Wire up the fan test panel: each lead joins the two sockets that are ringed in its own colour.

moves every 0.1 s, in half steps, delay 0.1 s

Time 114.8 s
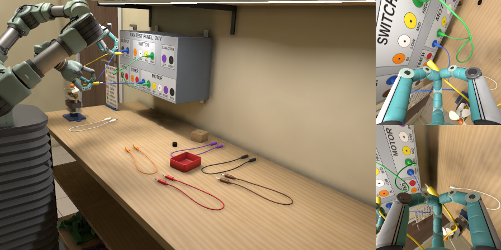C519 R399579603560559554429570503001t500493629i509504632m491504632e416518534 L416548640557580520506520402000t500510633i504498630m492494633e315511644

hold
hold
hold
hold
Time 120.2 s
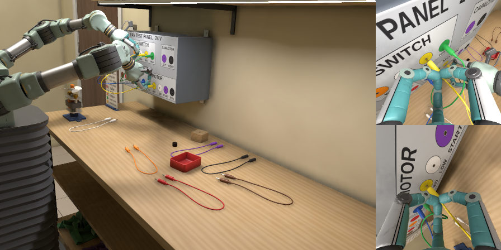C519 R457583623544572554434567466001t500494629i509504632m491504632e434540521 L445548638578562499528463412000t500510633i504498630m492494633e331528648

Li490506492
hold
hold
Lt500488491
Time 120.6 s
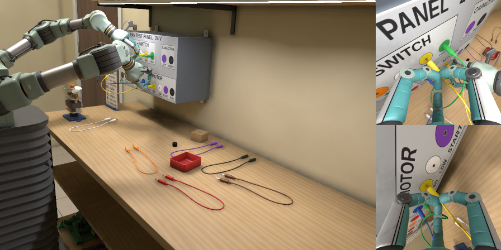C519 R457583623544572554434567466001t500494629i509504632m491504632e434540521 L445548638578562499528463412000t500510633i504498630m492494633e331528648

R501498502 L501498502
R504498504 L505498506
R511498508 L509498509
R516498510 L513500513
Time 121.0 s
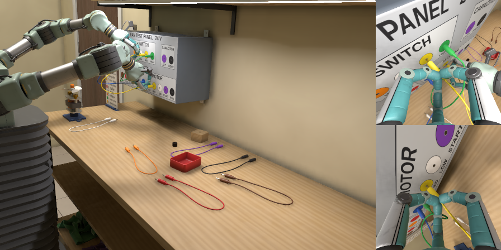C519 R457583624544572554434567465001t500494629i509504632m491504632e434540521 L446548638578562499528463412000t500510633i504498630m492494633e332528648

R519498511 L515502517
R519498511 L515502517
R519498511 L514502520
R521502512 L517504521
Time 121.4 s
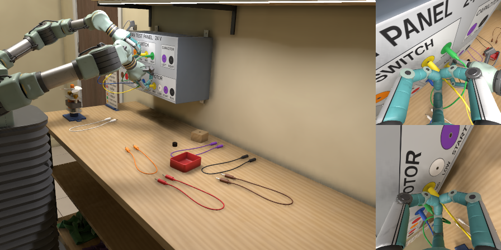C519 R459582625544572554434567465001t500494628i509505632m491505632e434541523 L447547640578562498528463411000t500510633i503498630m491494633e334529647

R522502514t500504498m514492489 L520506522
hold
Rt500504498i487492490
Lt500488492m515510487
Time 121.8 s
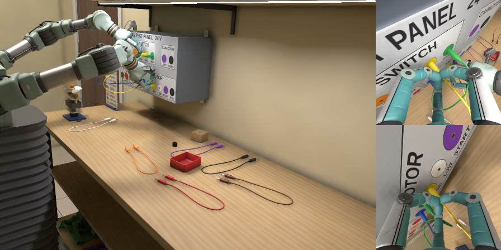C519 R460583626543572554434566465001t500495628i509506632m491506632e434542524 L448547641578562498528463411001t500511633i502498629m491493634e335530646

Li492505493
hold
hold
hold
